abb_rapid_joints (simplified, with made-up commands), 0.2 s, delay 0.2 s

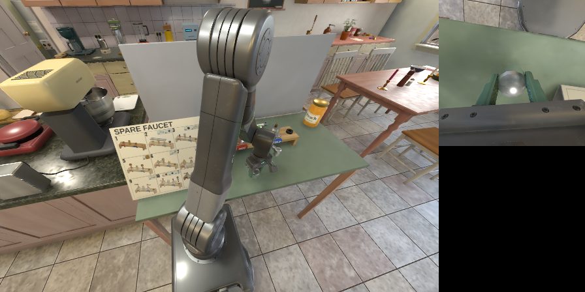R joints 44 29 114 -1 37 -57, 261 -285 60, 0 -1 -100, -24 97 -1, 42. Torso joints 540. Base. Head -14 46. Camera -92 -20 662, 68 -16 -72, -24 -97 0
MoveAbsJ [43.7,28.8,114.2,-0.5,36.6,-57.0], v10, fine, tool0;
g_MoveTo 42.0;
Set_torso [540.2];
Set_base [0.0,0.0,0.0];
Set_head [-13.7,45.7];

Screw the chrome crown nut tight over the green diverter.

MoveAbsJ [36.4,26.9,103.0,-0.3,49.9,-49.9], v300, fine, tool0;
g_MoveTo 32.4;
Set_base [0.0,-0.2,0.0];
